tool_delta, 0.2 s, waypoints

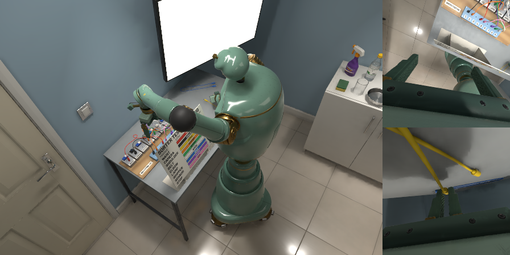R 39 1447 1497, -21 58 79, -97 0 -25, 11. L -275 988 841, 0 100 0, 40 0 92, 110. Base. Camera 1487, -7 77 64, 100 10 0

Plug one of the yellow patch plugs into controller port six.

R474493471547501534490 L499499500500500500500 B500500500
